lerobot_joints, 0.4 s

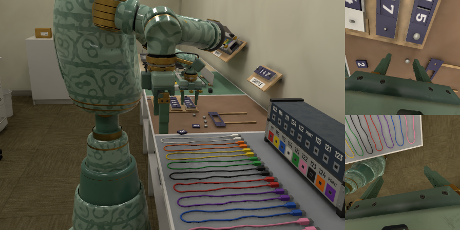R joints 83 15 89 118 56 122 6, 159 -580 289, 0 0 -100, 0 -100 0, 110. L joints 47 43 -73 99 84 -96 -9, 403 225 66, 0 1 -100, 100 -3 0, 59. Torso joints 434. Base. Camera 74 -1277 557, 15 93 -34, 99 -15 3
{"right_j1.pos": 82.8, "right_j2.pos": 14.8, "right_j3.pos": 89.0, "right_j4.pos": 118.3, "right_j5.pos": 55.6, "right_j6.pos": 121.6, "right_j7.pos": 5.7, "right_grip.pos": 100, "left_j1.pos": 47.4, "left_j2.pos": 43.1, "left_j3.pos": -72.9, "left_j4.pos": 98.6, "left_j5.pos": 84.3, "left_j6.pos": -95.8, "left_j7.pos": -9.2, "left_grip.pos": 54, "t1.pos": 433.6, "forward.pos": 0.0, "left.pos": 0.0, "turn_left.pos": 0.0}

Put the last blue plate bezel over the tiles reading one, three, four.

{"right_j1.pos": 82.8, "right_j2.pos": 14.9, "right_j3.pos": 89.0, "right_j4.pos": 118.3, "right_j5.pos": 55.6, "right_j6.pos": 121.6, "right_j7.pos": 5.7, "right_grip.pos": 100, "left_j1.pos": 53.7, "left_j2.pos": 26.4, "left_j3.pos": -72.1, "left_j4.pos": 76.5, "left_j5.pos": 85.7, "left_j6.pos": -96.6, "left_j7.pos": -15.9, "left_grip.pos": 54, "t1.pos": 433.7, "forward.pos": 0.0, "left.pos": 0.0, "turn_left.pos": 0.0}
